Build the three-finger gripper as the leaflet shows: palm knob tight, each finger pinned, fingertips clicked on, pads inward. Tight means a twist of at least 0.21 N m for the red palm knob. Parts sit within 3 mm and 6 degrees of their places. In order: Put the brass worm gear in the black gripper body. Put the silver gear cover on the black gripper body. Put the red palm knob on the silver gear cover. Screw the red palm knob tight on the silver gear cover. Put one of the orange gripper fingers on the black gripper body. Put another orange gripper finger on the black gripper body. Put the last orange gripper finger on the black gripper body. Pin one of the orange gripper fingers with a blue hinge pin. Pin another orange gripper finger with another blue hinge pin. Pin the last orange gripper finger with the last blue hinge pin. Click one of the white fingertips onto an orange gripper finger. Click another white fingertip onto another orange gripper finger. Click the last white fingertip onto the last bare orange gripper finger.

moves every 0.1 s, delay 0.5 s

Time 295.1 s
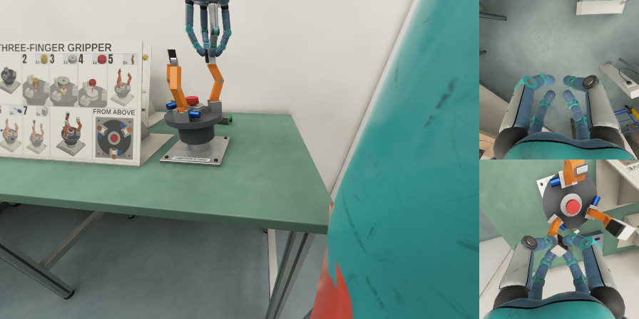C533 R482496359494600505459493591019t500484623i516500624m500516624r484500623e558454355 L367499204498600496599502512023t500518623i518500623m500482623r482500623e393465141 E447533

R501494499
R501486500
R501480500
R501477499
R501481499
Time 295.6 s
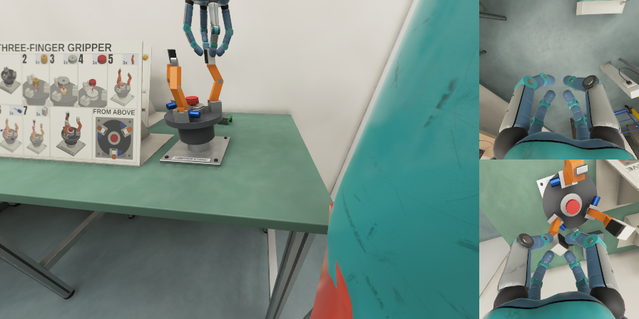C533 R482496359494600505459493591029t500479623i521500623m500522623r479500623e558454355 L367499204498600496599502512023t500518623i518500623m500482623r482500623e393465141 E447533

R500489500
hold
hold
hold
R497495508499513501500
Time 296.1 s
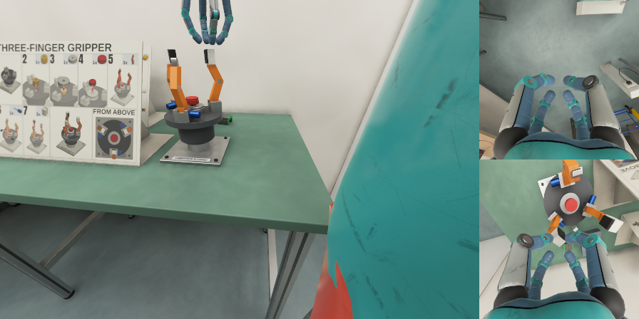C533 R483489359494600505459493591030t500479623i522500623m500522623r479500623e557452355 L367499204498600496599502512023t500518623i518500623m500482623r482500623e393465141 E447533

R493492516498525502500
R490494520498529502500
R490498520498530502500
R491504519497530502500
R492508518497529502500
